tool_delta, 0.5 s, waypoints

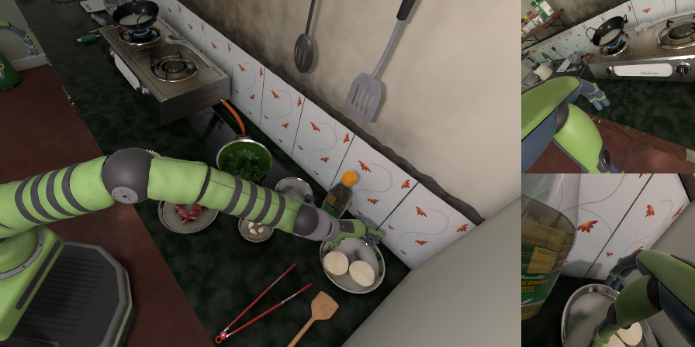R 312 737 335, 34 94 2, 94 -34 5, 92, tips 15 -12 143, 23 94 144, 6 94 144. L -693 483 763, 0 100 0, -12 0 -99, 118, tips 15 27 141, 23 -110 144, 6 -110 144. Camera 780, 5 78 62, 100 -7 0

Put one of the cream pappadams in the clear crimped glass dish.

R501496512500500500501t500500500i500499500m500500500 L500500500500500500500
